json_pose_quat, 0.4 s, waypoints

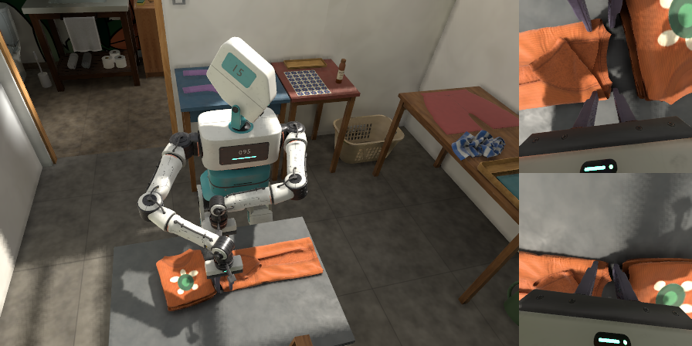R 530 -150 824, 0 0 -100, 0 -100 0, 36. L 376 -140 822, 14 0 -99, 0 -100 0, 36. Base. Camera 1205 -251 2069, -70 21 -68, 24 97 6
{"right": {"position": [0.530, -0.150, 0.824], "rotation": [0.002, -1.000, -0.001, -0.002], "gripper": 0.036}, "left": {"position": [0.376, -0.140, 0.822], "rotation": [0.001, -0.997, 0.000, -0.071], "gripper": 0.036}, "base": [0.000, 0.000, 0.000]}

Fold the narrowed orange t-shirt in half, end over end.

{"right": {"position": [0.529, -0.150, 0.815]}, "left": {"position": [0.376, -0.139, 0.815], "rotation": [0.000, -0.997, 0.000, -0.071]}}
